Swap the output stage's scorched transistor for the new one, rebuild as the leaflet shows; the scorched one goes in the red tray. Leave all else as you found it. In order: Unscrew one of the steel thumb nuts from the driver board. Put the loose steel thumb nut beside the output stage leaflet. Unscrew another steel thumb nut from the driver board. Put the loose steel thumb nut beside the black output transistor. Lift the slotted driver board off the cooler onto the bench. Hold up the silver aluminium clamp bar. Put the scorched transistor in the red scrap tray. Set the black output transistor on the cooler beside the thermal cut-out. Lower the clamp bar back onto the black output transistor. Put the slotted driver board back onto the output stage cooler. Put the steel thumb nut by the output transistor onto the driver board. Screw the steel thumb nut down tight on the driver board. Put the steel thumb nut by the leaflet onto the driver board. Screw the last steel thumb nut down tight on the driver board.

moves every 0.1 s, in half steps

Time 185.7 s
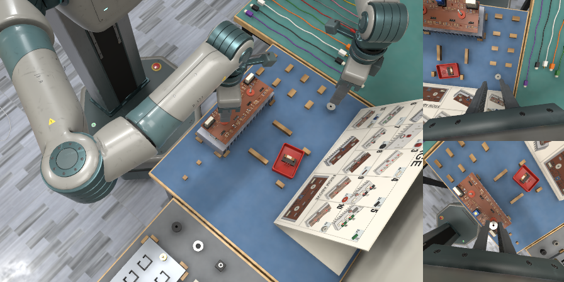C567 R510703354500600500506500400022e446643299 L582703368500600501542500591035e575645452

R499512502
R497512500
R497510500
R499510502
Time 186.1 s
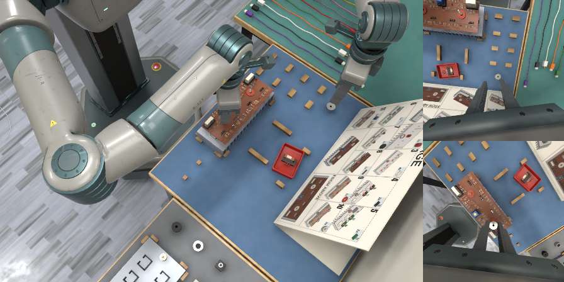C567 R510706354500600500507500400022e446645299 L582703368500600501542500591035e575645452

R499510502
R499510502
R497510500
hold
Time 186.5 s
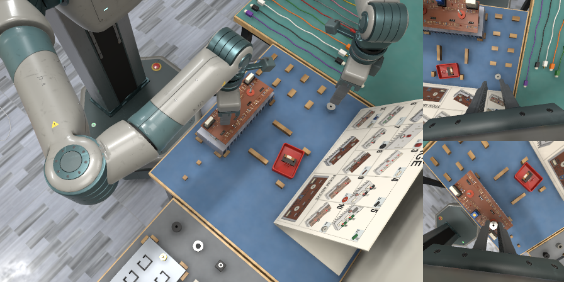C567 R510708354500600500507500400022e446646299 L582703368500600501542500591035e575645452

R497504500
hold
hold
R499500502499546502500
R497500500500594500500e503496503
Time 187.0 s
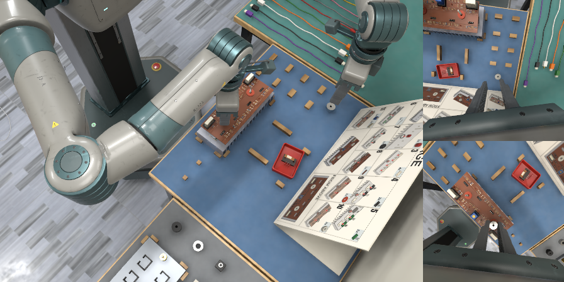C567 R510708354500600500492500400022e446646299 L582703368500600501542500591035e575645452

R497500500500626500500
R497500500500634500500
R497500500500634500500
R497500500500634500500
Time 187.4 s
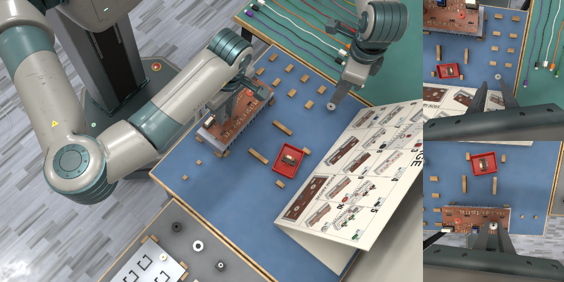C567 R510708355500600500422500438022e446645299 L582703368500600501542500591035e575645452

R499500502500634500500e502494501
R499500502500636500500
R499500502500636500500
R497500500500634500500
